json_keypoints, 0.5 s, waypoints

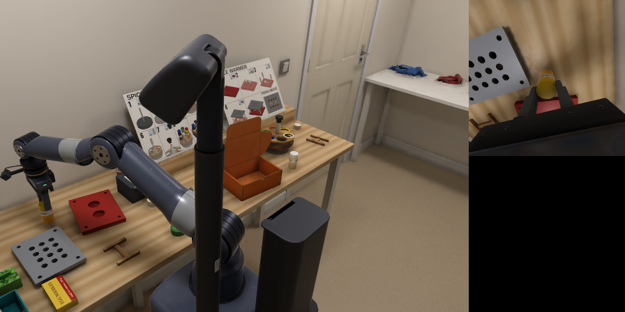R 668 215 91, 0 -1 -100, 100 -7 0, 36. Base. Camera -466 547 902, 57 -64 -50, -73 -68 5
{"arm": {"points": [668.0, 216.4, 211.4, 640.2, 217.5, 91.4, 696.5, 213.5, 91.6]}, "base": [0.0, 0.0, 0.000]}

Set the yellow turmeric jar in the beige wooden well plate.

{"arm": {"points": [603.4, 36.0, 276.2, 580.4, 37.3, 156.3, 625.4, 33.4, 156.1]}, "base": [0.0, 0.1, 0.000]}
